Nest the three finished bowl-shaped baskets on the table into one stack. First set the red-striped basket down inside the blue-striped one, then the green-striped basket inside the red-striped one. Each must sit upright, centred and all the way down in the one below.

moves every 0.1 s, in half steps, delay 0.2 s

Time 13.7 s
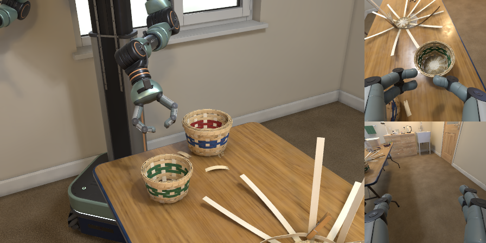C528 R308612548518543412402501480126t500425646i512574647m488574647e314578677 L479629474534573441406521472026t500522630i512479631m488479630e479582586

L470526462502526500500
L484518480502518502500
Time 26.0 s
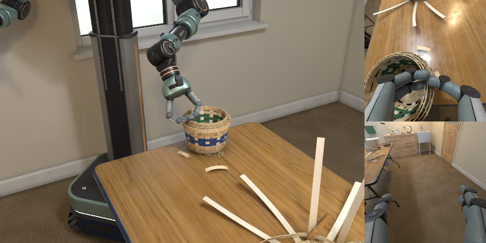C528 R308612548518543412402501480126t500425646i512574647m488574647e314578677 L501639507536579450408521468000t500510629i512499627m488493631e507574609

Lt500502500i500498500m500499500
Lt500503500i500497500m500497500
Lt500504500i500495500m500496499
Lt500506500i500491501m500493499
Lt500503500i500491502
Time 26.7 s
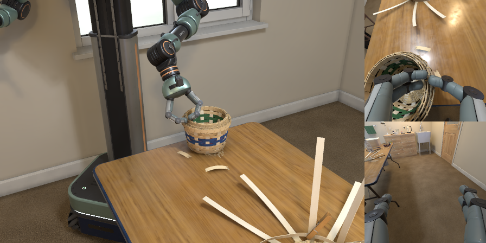C528 R308612548518543412402501480126t500425646i512574647m488574647e314578677 L501639507536579450408521468006t500515629i512494627m488489631e507574609

hold
L500498502502500502500t500504500i500494501m500495500
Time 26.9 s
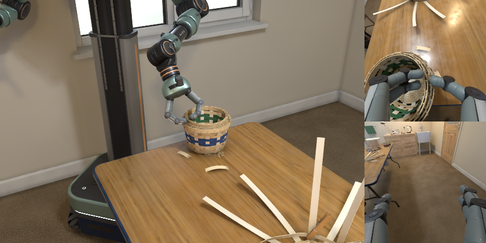C528 R308612548518543412402501480126t500425646i512574647m488574647e314578677 L501639507536579450408521468012t500516629i512489629m488486631e507574609

L500498502506498505500
L502496502511496509500m500496500
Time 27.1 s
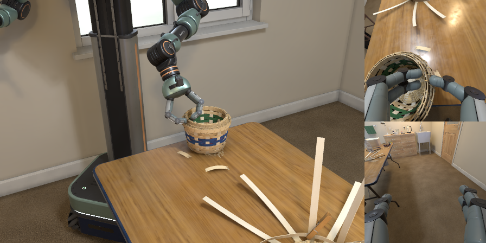C528 R308612548518543412402501480126t500425646i512574647m488574647e314578677 L501639507536579450408521468013t500516629i512486630m488486631e507574609

L502496504518492516500
L500496504524490521500
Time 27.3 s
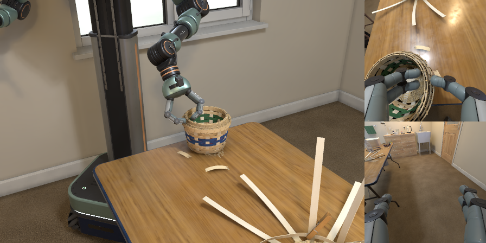C528 R308612548518543412402501480126t500425646i512574647m488574647e314578677 L501639507535580451408520468019t500519629i512483630m488482631e507574608

L500496504528490523500
L499494506528490523500
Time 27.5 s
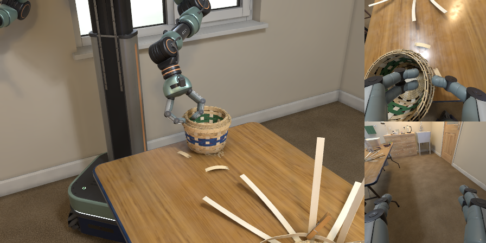C528 R308612548518543412402501480126t500425646i512574647m488574647e314578677 L501639508531585458407517466021t500520629i512482630m488481631e509572606

L499494506528490521500
L499496506526490521500
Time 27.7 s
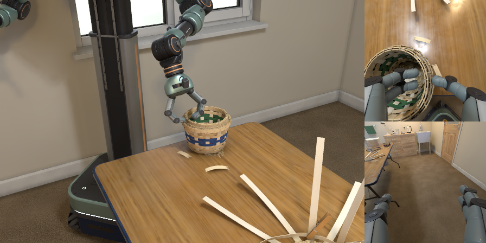C528 R308612548518543412402501480126t500425646i512574647m488574647e314578677 L501639508526591467408513464022t500520629i512481630m488481631e510570601

L499496506526490523500
L500498504522492519500
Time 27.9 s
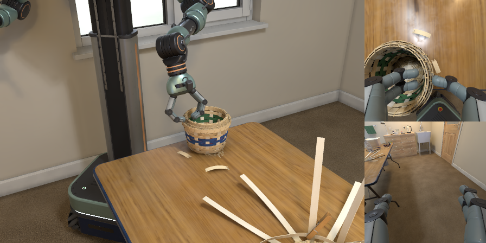C528 R308612548518543412402501480126t500425646i512574647m488574647e314578677 L501639509520595477408510462022t500520629i512481630m488481631e511568597

L498498502517494514500
L498498504509496507500
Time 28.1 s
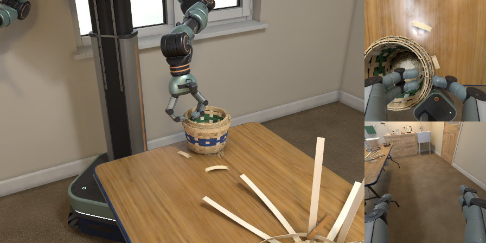C528 R308612548518543412402501480126t500425646i512574647m488574647e314578677 L500639510512598487409506459022t500520629i512481630m488481631e511567593

hold
hold
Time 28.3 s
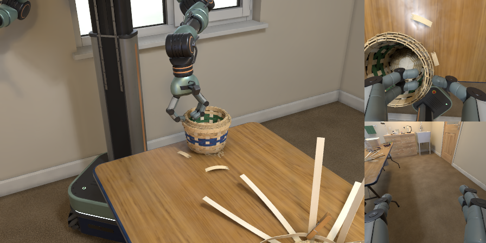C528 R308612548518543412402501480126t500425646i512574647m488574647e314578677 L500639510507600494410504458022t500520629i512481630m488481631e510567590

L500498502
hold
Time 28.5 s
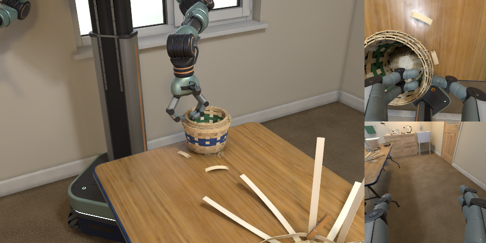C528 R308612548518543412402501480126t500425646i512574647m488574647e314578677 L500639510506600496410504457022t500520629i512481630m488481631e510567590

L500500500502500502500
L500502500504500504500
